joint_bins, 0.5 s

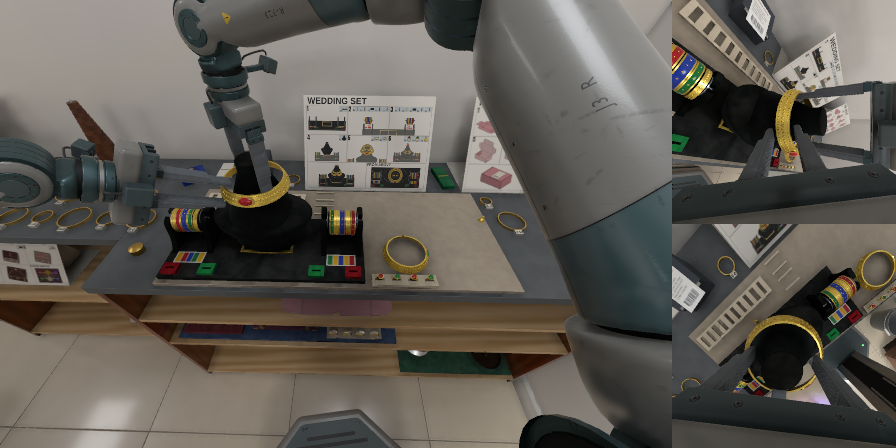R joints 122 -5 -115 74 -51 77 124, 600 121 233, 0 0 -100, -84 -54 0, 104. L joints 86 71 -79 130 -88 39 -88, 559 185 226, 45 -71 -54, 29 -45 84, 37. Torso joints 672. Base. Head -6 46. Camera 136 -6 549, 69 -8 -72, -11 -99 0

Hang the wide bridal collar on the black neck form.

128 128 128 128 128 128 128 212 128 128 128 128 128 128 128 31 128 128 128 128 128 128
